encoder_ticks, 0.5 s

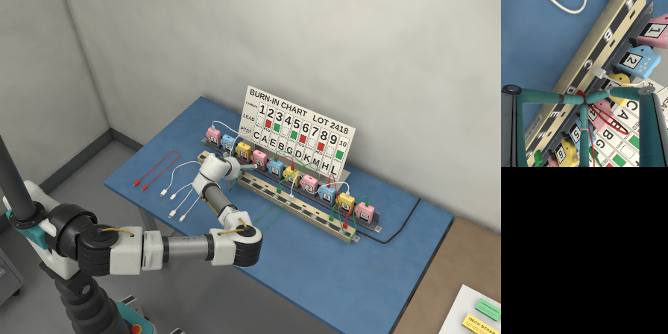R joints 73 47 -95 108 29 -57 75, 723 -154 820, 65 9 -75, 75 7 66, 5, tips 0 -9 166, 8 4 167, -9 4 166. Torso joints 317. Base. Camera -271 -955 2300, 52 40 -75, 57 -82 -4
2875,2580,966,3273,2379,1398,2904,5,0,-9,166,8,4,167,-9,4,166,317,0,0,2048

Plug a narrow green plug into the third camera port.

2896,2606,959,3326,2383,1374,2917,17,0,-15,168,13,8,168,-13,7,168,317,0,0,2048
